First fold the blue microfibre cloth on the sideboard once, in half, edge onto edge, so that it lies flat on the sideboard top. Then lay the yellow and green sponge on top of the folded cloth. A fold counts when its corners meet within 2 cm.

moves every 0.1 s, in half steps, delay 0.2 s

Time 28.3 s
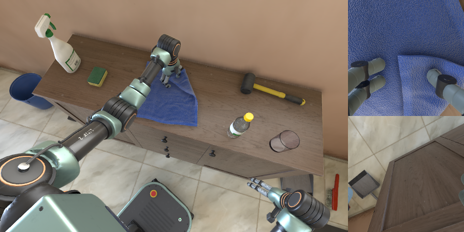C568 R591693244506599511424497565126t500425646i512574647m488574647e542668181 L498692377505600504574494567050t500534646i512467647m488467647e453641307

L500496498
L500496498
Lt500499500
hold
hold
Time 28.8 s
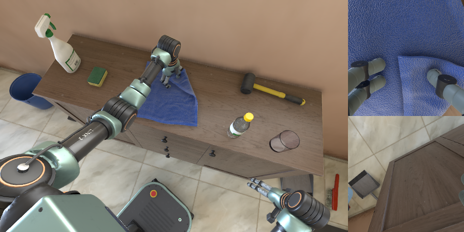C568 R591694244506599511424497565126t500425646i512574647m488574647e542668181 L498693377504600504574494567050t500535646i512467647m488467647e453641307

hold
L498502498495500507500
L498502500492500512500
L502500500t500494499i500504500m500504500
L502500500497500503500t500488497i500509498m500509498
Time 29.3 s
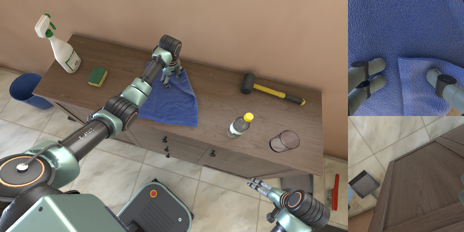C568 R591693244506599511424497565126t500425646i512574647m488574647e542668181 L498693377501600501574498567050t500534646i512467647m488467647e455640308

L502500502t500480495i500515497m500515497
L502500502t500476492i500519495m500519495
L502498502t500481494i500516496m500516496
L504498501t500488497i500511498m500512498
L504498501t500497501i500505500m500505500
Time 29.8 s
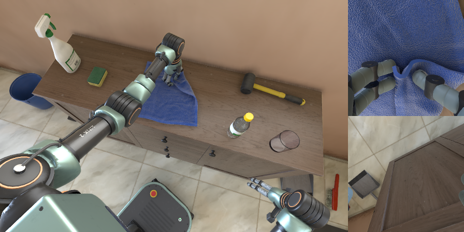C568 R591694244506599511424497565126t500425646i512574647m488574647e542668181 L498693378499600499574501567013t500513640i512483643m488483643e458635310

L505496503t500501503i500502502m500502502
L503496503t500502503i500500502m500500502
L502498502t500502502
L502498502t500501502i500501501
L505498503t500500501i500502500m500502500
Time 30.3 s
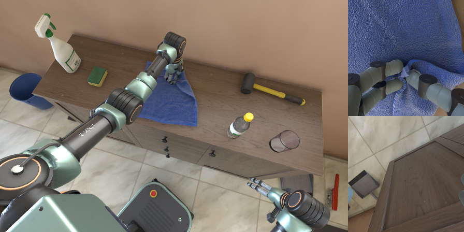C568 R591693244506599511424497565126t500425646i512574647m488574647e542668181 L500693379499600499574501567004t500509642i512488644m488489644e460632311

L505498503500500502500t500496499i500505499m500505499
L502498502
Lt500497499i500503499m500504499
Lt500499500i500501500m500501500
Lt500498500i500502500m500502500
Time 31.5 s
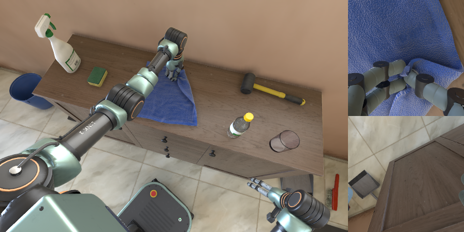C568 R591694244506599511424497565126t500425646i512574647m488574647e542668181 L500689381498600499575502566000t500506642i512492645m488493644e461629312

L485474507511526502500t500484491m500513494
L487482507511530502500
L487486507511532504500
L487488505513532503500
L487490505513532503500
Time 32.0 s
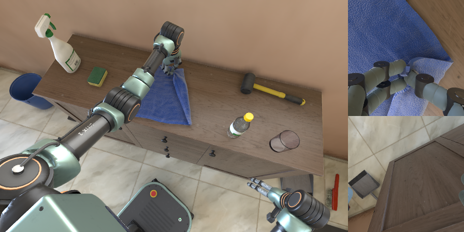C568 R591693244506599511424497565126t500425646i512574647m488574647e542668181 L496682385497600508588499547000t500506643i512492645m488493644e458633312

L487490505511532504500
L487490507511530502500
L487492507511530502500
L487492505511532504500
L489490505513532503500
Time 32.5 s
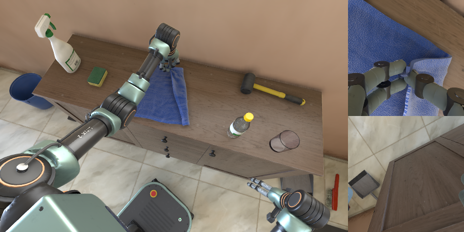C568 R591694244506599511424497565126t500425646i512574647m488574647e542668181 L493680387499598520598497519000t500506643i512492645m488494644e453639309

L489492505513530501500
L489492505511528502500
L489492505509524502500
L493494504506518501500
L496496501504512501500
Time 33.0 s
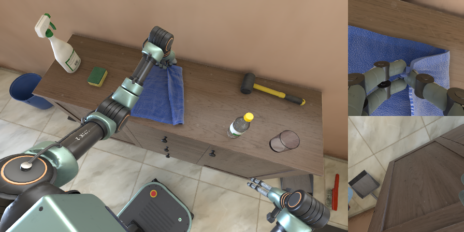C568 R591693244506599511424497565126t500425646i512574647m488574647e542668181 L490678389504595530600499490000t500506643i512492645m488494644e447644307

hold
L498498498500502500500
Li500514494
hold
hold
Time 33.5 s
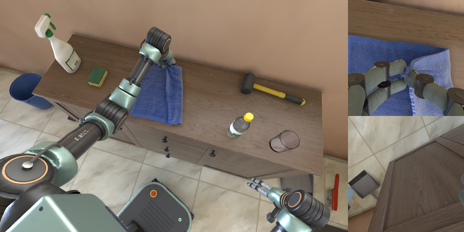C568 R591694244506599511424497565126t500425646i512574647m488574647e542668181 L489678390506595532598500482000t500506643i512492645m488494644e445645307

L485498507496500501500
L471500517492500502500
L455504526486500501500
L444506533482500502500
L442512533482500502500
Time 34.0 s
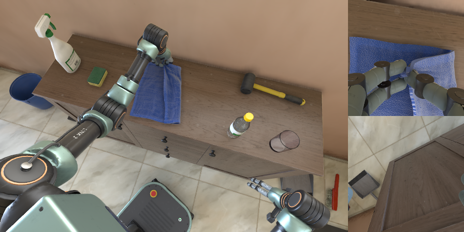C568 R591693244506599511424497565126t500425646i512574647m488574647e542668181 L485678392505596528598500482000t500506643i512492645m488494644e444643309

L451518527486500503500
L460522521
L468526513498500500500
L475528510498500500500
L479526507
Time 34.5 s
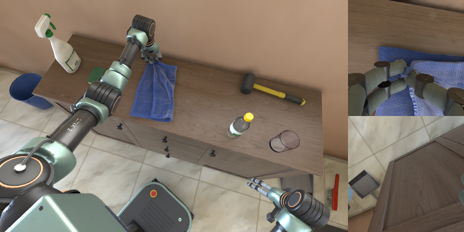C568 R591694244506599511424497565126t500425646i512574647m488574647e542668181 L472684400503599516598500482000t500506643i512493645m488494644e441632317

L482524504
L484520503
L488510503t500490495i500508496m500507497
L490498500t500501500i500499500m500498500
L491480496t500517502i500485501m500483502
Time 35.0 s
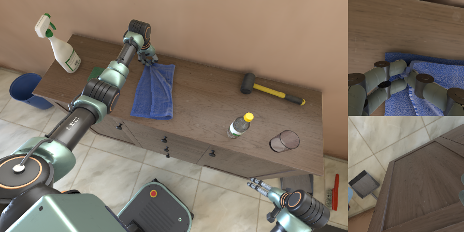C568 R591693244506599511424497565126t500425646i512574647m488574647e542668181 L467691403502599515598500483000t500506643i512493645m488494644e441630318

L492464493t500527503i500477502m500476502
L494450483t500532502i500471501m500473502
L499444469500498498500t500517501i500483501m500483501
L508458445497494495500t500506500i500493500m500493500
L520478422496494493500t500498500
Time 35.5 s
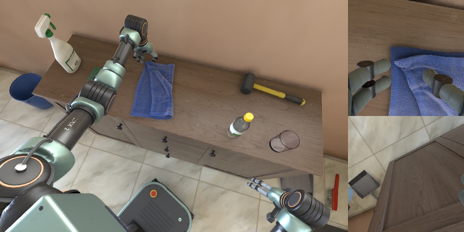C568 R591693245506599511424497565126t500425646i512574647m488574647e542668181 L465683401503599515598500483046t500533646i512469647m488471647e437632318

L527492408494494491500
L528500406494492491500i500501500
L530502403494492491500
L530502403494492491500
L532502403494492491500
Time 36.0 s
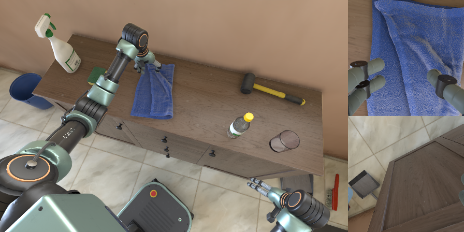C568 R591693244506599511424497565126t500425646i512574647m488574647e542668181 L471679379508599512599493489051t500534646i512466647m488467647e426645309

L532502403494494489500
L532502403494494489500
L530500405494492491500
L526500414494492493500
L524500423494494493500
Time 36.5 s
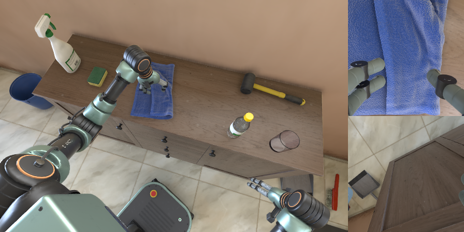C568 R591693244506599511424497565126t500425646i512574647m488574647e542668181 L479680353516598509599484496051t500534646i512467647m488467647e419655297

L518500441495496495500
L510500463497498497500
L506500482
hold
hold
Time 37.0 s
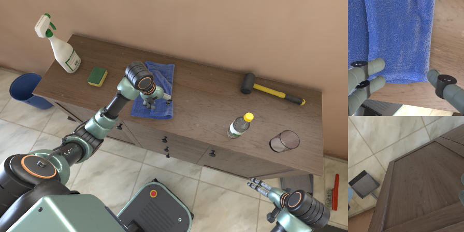C568 R591693244506599511424497565126t500425646i512574647m488574647e542668181 L484680337520598506598479501051t500534646i512467647m488467647e419661288

hold
hold
R500492498 L498500498
R500484498e500486502 Le499490494
R500476498e500474500 Le497480488
R500470498e498466500 Le499474484
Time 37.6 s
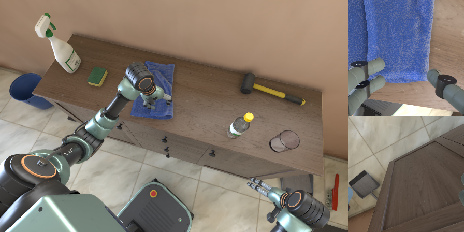C568 R591693244506599511424497565126t500425646i512574647m488574647e543668181 L484680337521598506598479501051t500534646i512467647m488467647e420661288

R498466498e500464502 Le500474484
R498466498e500466502 Le500474484
R500466498e500466502 L500498498e501474485
R500472498e500472502 Le500478490
R500480498e500480502 L500496498e501484494
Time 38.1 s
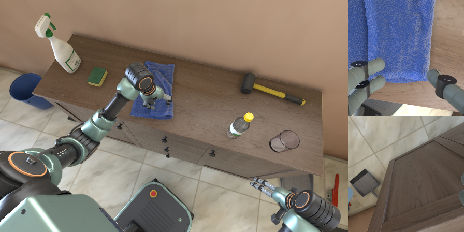C568 R591685244506599511424497565126t500425646i512574647m488574647e542659181 L484680337521598506598479501051t500534646i512467647m488467647e419655284

R500488498e500490502 Le502492498
L500498498
hold
hold
L498498498
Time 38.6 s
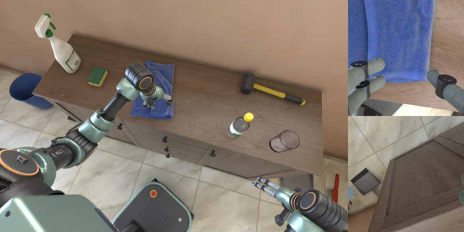C568 R591681244506599511424497565126t500425646i512574647m488574647e542655181 L484680337520598506598479501051t500534646i512467647m488467647e419651282

L491502498499502504500
L483506498498506509500
L472512496495510515500
L464520496495512522500
L464524496495512524500
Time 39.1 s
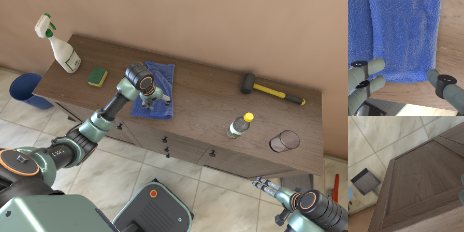C568 R591681244506599511424497565126t500425646i512574647m488574647e542655181 L482682336516599504599484498051t500534646i512467647m488467647e419651282

L469526497496512519500
L479526496499508513500
L489528496499504506500
L496524499
L498520498t500497500i500503500m500503500
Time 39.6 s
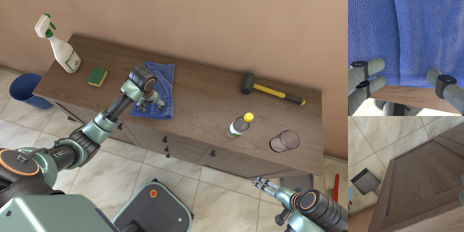C568 R591681244506599511424497565126t500425646i512574647m488574647e542655181 L474689336500600500599500489051t500534646i512467647m488467647e421652281

L502510498t500496499i500503499
L506502499t500497500i500503500m500503500
L506498499t500495499i500504499m500504499
L505498497t500487497i500510498m500510498
L505498497t500478494i500517496m500517496
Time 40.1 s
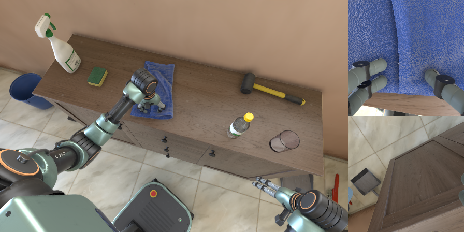C568 R591681244506599511424497565126t500425646i512574647m488574647e542655181 L474693336500600500599500489045t500531645i512469646m488470647e422653279

L506498499500500502500t500477492i500518495m500518495
L506498499t500482494i500516496m500516496
L506498499t500489497i500511498m500511498
L505498497t500496501
L505498497i500505500m500505500
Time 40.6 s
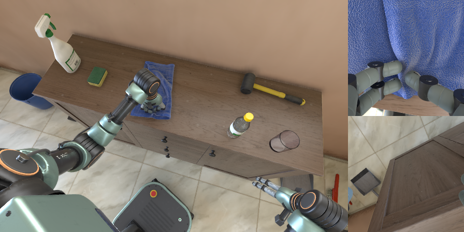C568 R591681244506599511424497565126t500425646i512574647m488574647e542655181 L476693336499600500599501489001t500507638i512489642m488489642e425653279

L505498497
L504498499t500496499i500506499m500506499
L504498499500500502500t500495499
L506498499t500496499
Li500505499
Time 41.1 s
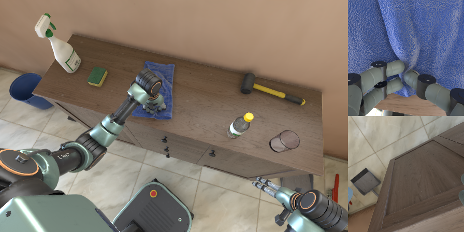C568 R591681244506599511424497565126t500425646i512574647m488574647e542655181 L478693336498600500599502489000t500507641i512490644m488490644e427653278

Lt500498500i500504499m500504499
Lt500496500i500505499m500505499
Lt500489495i500511496m500511496
L498496498t500486493i500514494m500514494
L496486499502500498500t500485492m500515494
L490470500503500495500i500514494
L486456501503500493500m500514494
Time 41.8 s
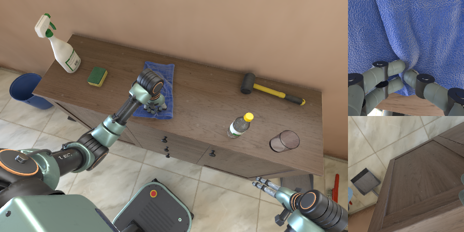C568 R591681244506599511424497565126t500425646i512574647m488574647e542655181 L478692336498600500599502489000t500506642i512491645m488491645e428653278

L482448502504502491500t500485492i500514494
L482442502504506489500
L482440502502508489500t500484492
L484452503500506490500
L488466503499504494500
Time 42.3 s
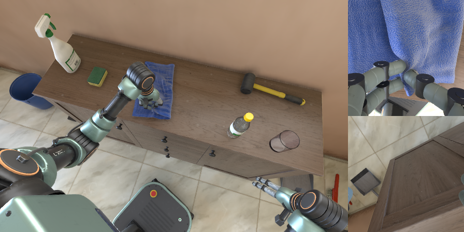C568 R591681244506599511424497565126t500425646i512574647m488574647e542655181 L475681336505600503599495487000t500507642i512492645m488492645e418651283

L494480499499504496500i500515493m500515493
L500492498500502498500
Lt500484491
hold
L498500498
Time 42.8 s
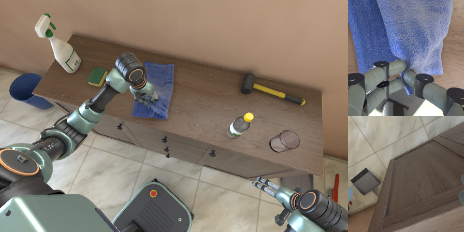C568 R591681244506599511424497565126t500425646i512574647m488574647e543655181 L473673337510599502598490483000t500506643i512492645m488491645e411646288

L487508497499500504500
L474520495498500509500
L464532494498500511500
L457540493498500511500
L462540494497500507500
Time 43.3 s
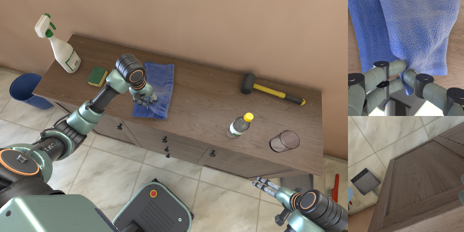C568 R591681244506599511424497565126t500425646i512574647m488574647e542655181 L470676337507600501598493483000t500506643i512492645m488491645e410646288

L468538495499500504500
L475532497
L479528496500500502500
R500498498 L481526496
L483522498
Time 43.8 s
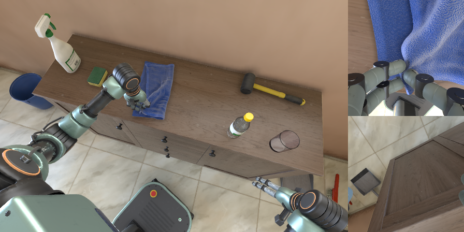C568 R591680244506599511424497565126t500425646i512574647m488574647e542655181 L461686336501600500598499483000t500506643i512492645m488491645e402645284

L485514499t500490495i500509496m500509496
L487500499t500501500i500500499m500500499
L491482498t500518503i500486501m500486501
L494466499t500527503i500477501m500477501
L493448508t500531502i500473501m500474501
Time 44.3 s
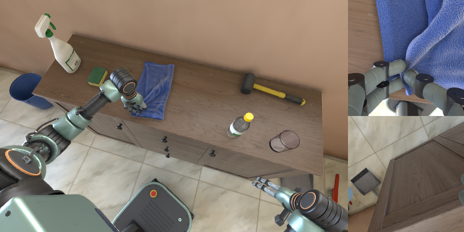C568 R591680244506599511424497565126t500425646i512574647m488574647e542655181 L457691336500600500598500483000t500506643i512491645m488491645e398644283

L494438518t500517501i500484501m500484501
L496442540502500500500t500506500i500493500m500493500
L501452561504500499500t500499500m500499500
L505458579506500499500i500501500
L509464586508500500500
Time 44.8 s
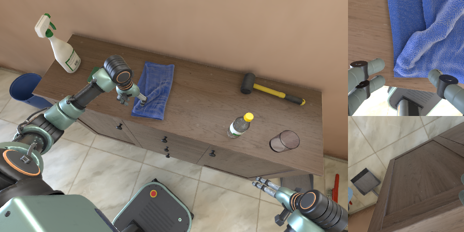C568 R591680244506599511424497565126t500425646i512574647m488574647e542655181 L455679341501600501599499483053t500536646i512466647m488466647e395638291

L509468586508500500500
L509468586508500498500
L509466586508500498500
L510466590508500500500
L510466590508500500500
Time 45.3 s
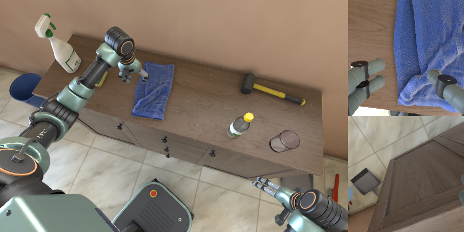C568 R591680245506599511424497565126t500425646i512574647m488574647e542655181 L458669364502600506599499483051t500534646i512467647m488467647e408634302

L509468586508500500500
L507470578510500500500
L507474568508500498500
L505480550506500499500
L503486532
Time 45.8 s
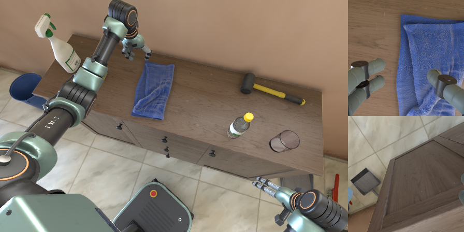C568 R591680245506599511424497565126t500425646i512574647m488574647e542655181 L461661389502599513598500483051t500534646i512467647m488467647e424626313

L501490514
hold
hold
L500498498
hold
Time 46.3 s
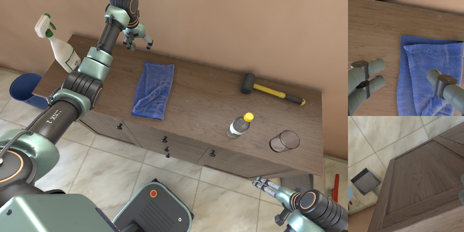C568 R591680244506599511424497565126t500425646i512574647m488574647e542655181 L462658397503599515598499483051t500534646i512467647m488467647e430620317

hold
R500500498 L499498496
R500508498e500508502 L499506496e502510500
R500524498e500524502 L499522496e502526500
R500538498e500538502 L500538498e502538500
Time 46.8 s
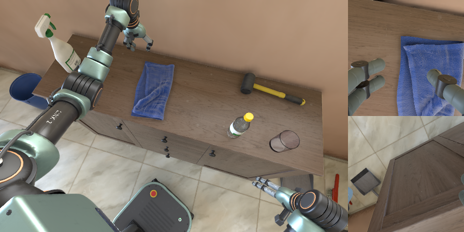C568 R591681244506599511424497565126t500425646i512574647m488574647e542655181 L462658397503599515598500483051t500534646i512467647m488467647e430620317

R500548498e498542500 L500548498e504544499
R500550498e498542500 L500548498e503544497
R500544498e500540502 L500542498e502542500
R500540498e500540502 L499538496e502542500
R500530498e503538503 L499528496e502538502
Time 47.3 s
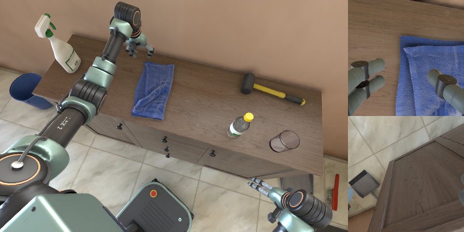C568 R591693245506599511424497565126t500425646i512574647m488574647e542664181 L461671398503599515598500483051t500534646i512467647m488467647e430630317

R500514498e505528505 L500514498e505526503
hold
hold
hold
hold
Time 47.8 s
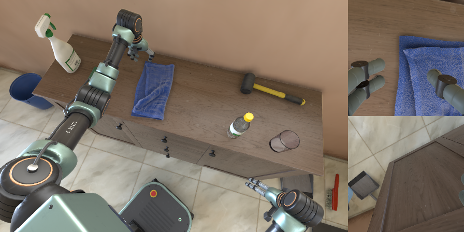C568 R591698245506599511424497565126t500425646i512574647m488574647e542673181 L462676398503599515598500483051t500534646i512467647m488467647e430639317

L503508497498496500500t500498500i500502500m500502500
L508518498495492503500t500495500i500505500m500505500
L514528499489490505500t500495500
R502500498 L518536498485488505500t500495500i500505500m500505500
L518540496485486505500t500497499i500502499
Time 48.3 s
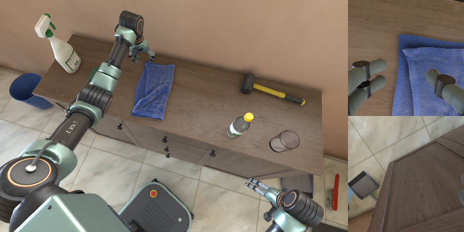C568 R591698244506599511424497565126t500425646i512574647m488574647e542673181 L462679398501599512599501487046t500532646i512470647m488469647e432638318

L514540497489488505500t500491498i500506499m500507499
L507534496493494504500t500497500i500502500m500502500
L503526495t500494499i500504500m500504499
L501520496t500503501i500498501m500498500
L500514498t500501500i500499500m500499500
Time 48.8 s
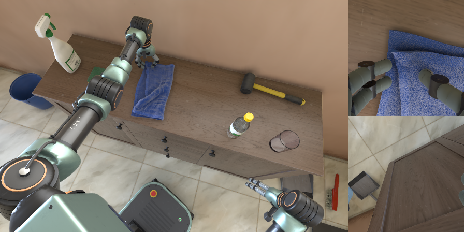C568 R591698244506599511424497565126t500425646i512574647m488574647e542673181 L466690397496600500600504495032t500524645i512475646m488475646e443629321

L502506498t500498500i500501500m500502500
L503502497t500498500i500503500
L505500497t500498501i500504500m500504500
L505500497500498502500t500494499i500506499m500505499
L505500495t500485495i500512497m500512497
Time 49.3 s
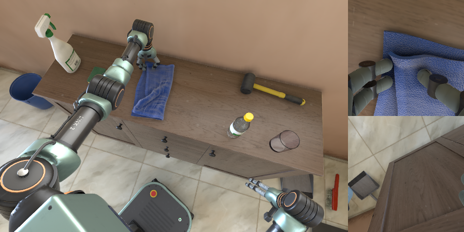C568 R591698244506599511424497565126t500425646i512574647m488574647e542673181 L467693397496600501600504495029t500522644i512476646m488477646e445628321

L505498495t500478491i500518494m500518494
L505498497t500481492i500516495m500516495
L505498497t500487495i500512496m500512496
L505496497t500490496i500510497m500510497
L505496495500500502500t500489496i500510497m500510497
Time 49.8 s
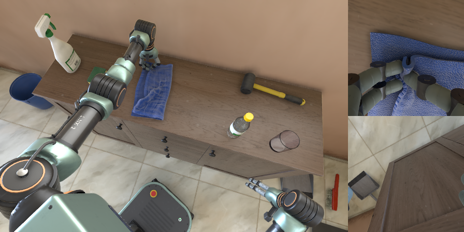C568 R591698244506599511424497565126t500425646i512574647m488574647e542673181 L469693397496600501600504496000t500506640i512490643m488489643e447627321

Li500511496
Lt500490496i500510497
Lt500489495i500511496m500511496
Lt500487494i500513495m500512495
L499496496m500513495
L499480496t500486493i500514494
L499462496502502500500m500514495
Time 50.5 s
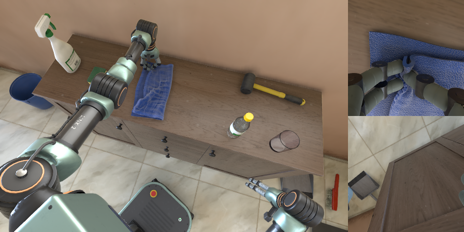C568 R591698244506599511424497565126t500425646i512574647m488574647e542673181 L469693397495600501600505496000t500506642i512490645m488490644e448626321

L500452498505504497500m500514494
L502448500511508495500t500485492i500514494
L504454501517514494500
L506466501519516492500
L506476501517512492500m500514494
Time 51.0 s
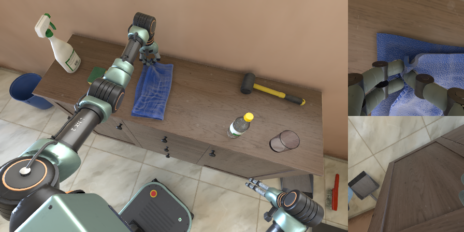C568 R591698244506599511424497565126t500425646i512574647m488574647e542673181 L470683398497600507600503492000t500506642i512490645m488491645e444631320

L504482501511508495500
L502490500506504499500i500515494
hold
hold
Lt500484492
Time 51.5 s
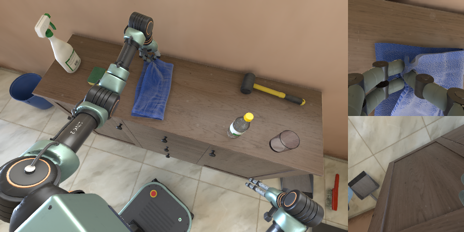C568 R591698244506599511424497565126t500425646i512574647m488574647e542673181 L471678399503598518599500483000t500506642i512491645m488491645e438638317

Li500515493m500514494
L498498498t500484491
L490508502496500499500t500483491
L481520506492500500500m500515493
L475528510490500502500
L474532510492500502500
L479530509496500501500
L482528504498500500500
